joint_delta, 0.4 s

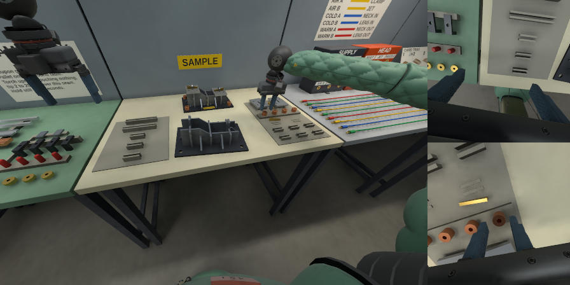R joints 103 62 -96 109 -83 93 -131, 724 -364 52, 0 0 -100, 4 100 0, 37. L joints 143 62 -121 124 -62 92 53, 572 311 213, 0 0 -100, -4 -100 0, 110. Torso joints 477. Camera 142 -13 389, 73 -12 -67, -16 -99 0

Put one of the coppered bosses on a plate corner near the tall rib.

R498499500500498498501500
